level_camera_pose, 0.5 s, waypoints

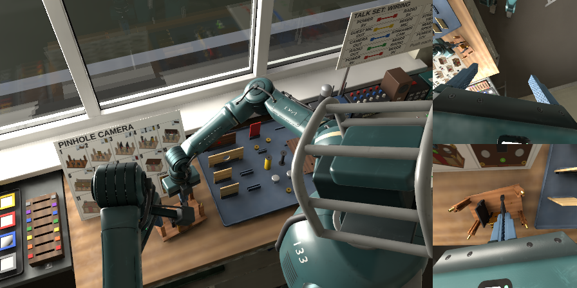R -127 1119 691, 0 100 -1, 86 1 51, 3. L -140 659 299, 0 100 0, -28 0 -96, 110. Base. Camera 1226, -1 77 63, 100 2 0
R468780423500600499586501551003 L465665325500600500472500404110 B500500500

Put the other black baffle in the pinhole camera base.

R468787423500600499586500551000
